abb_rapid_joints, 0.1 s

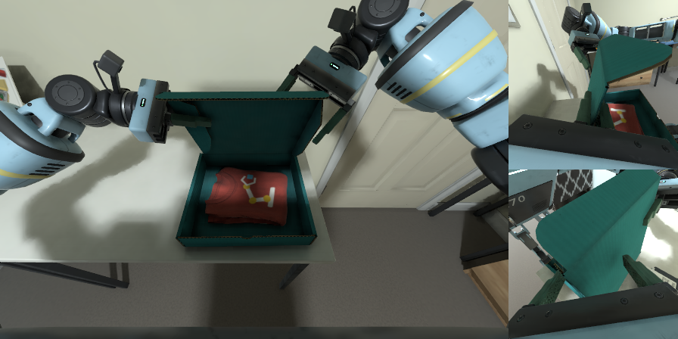R joints 123 29 -66 75 129 -98 -87, 529 -82 232, -42 61 -67, 64 72 25, 104. L joints 102 52 -57 105 134 -47 -77, 540 100 232, 9 -98 -20, -92 -1 -40, 9. Torso joints 275. Base. Head 0 49. Camera 232 0 423, 66 0 -75, 0 -100 0
T_ROB_R: MoveAbsJ [122.9,28.7,-65.6,75.0,129.2,-97.7,-87.4], vmax, fine, tool0;
T_ROB_R: g_MoveTo 103.7;
T_ROB_L: MoveAbsJ [101.9,52.0,-56.8,104.8,134.4,-46.8,-76.6], vmax, fine, tool0;
T_ROB_L: g_MoveTo 9.0;
Set_torso [275.3];
Set_base [0.0,0.0,0.0];
Set_head [0.0,48.7];

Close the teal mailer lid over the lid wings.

T_ROB_R: MoveAbsJ [122.4,29.4,-65.5,77.3,128.9,-96.4,-87.0], vmax, fine, tool0;
T_ROB_R: g_MoveTo 100.7;
T_ROB_L: MoveAbsJ [102.0,52.6,-57.5,105.6,134.8,-45.9,-78.1], vmax, fine, tool0;
T_ROB_L: g_MoveTo 5.1;
